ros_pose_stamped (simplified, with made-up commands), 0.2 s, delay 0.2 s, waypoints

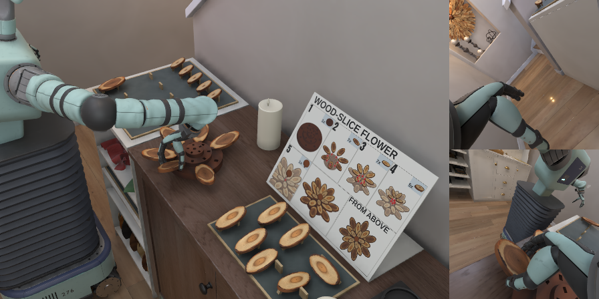R 363 -514 876, -24 -28 -93, -46 88 -15, 47, tips 13 7 105, 18 67 105, 3 67 105. L 179 490 809, 0 0 -100, -100 0 0, 81, tips 13 10 103, 18 -89 104, 3 -90 105. Base. Camera -77 -1558 1816, 40 67 -62, 85 -52 -1
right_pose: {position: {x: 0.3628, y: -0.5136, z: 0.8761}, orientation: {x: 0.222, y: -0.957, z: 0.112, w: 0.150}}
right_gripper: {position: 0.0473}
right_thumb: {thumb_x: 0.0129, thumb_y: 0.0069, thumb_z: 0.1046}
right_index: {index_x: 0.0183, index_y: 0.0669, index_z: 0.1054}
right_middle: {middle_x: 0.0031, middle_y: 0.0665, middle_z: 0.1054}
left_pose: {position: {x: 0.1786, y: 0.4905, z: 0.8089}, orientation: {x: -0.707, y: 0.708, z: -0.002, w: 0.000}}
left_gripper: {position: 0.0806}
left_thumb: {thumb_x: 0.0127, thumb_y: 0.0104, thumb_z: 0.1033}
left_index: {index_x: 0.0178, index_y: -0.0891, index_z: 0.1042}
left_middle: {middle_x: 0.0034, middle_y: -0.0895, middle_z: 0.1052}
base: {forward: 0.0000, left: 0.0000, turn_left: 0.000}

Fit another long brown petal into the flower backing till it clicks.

right_pose: {position: {x: 0.3647, y: -0.5134, z: 0.8752}, orientation: {x: 0.237, y: -0.955, z: 0.102, w: 0.146}}
right_gripper: {position: 0.0329}
right_thumb: {thumb_x: 0.0149, thumb_y: 0.0354, thumb_z: 0.0996}
right_index: {index_x: 0.0169, index_y: 0.0480, index_z: 0.1021}
right_middle: {middle_x: 0.0034, middle_y: 0.0566, middle_z: 0.1032}
left_pose: {position: {x: 0.1787, y: 0.4910, z: 0.8087}, orientation: {x: -0.707, y: 0.707, z: 0.001, w: 0.000}}
left_thumb: {thumb_x: 0.0127, thumb_y: 0.0103, thumb_z: 0.1033}
base: {forward: 0.0003, left: 0.0005, turn_left: -0.001}
